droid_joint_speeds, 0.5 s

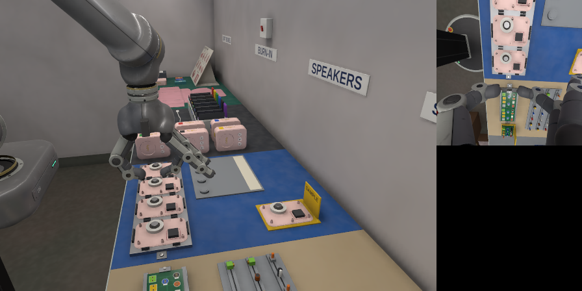R joints -32 1 -42 133 -13 54 -23, 410 -66 983, 0 0 -100, 100 -6 0, 30, tips 0 -28 158, 30 122 159, 0 25 160, -30 122 159. Torso joints 731. Base. Camera 419 -644 1307, 22 89 -41, 97 -25 -2

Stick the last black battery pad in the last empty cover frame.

done
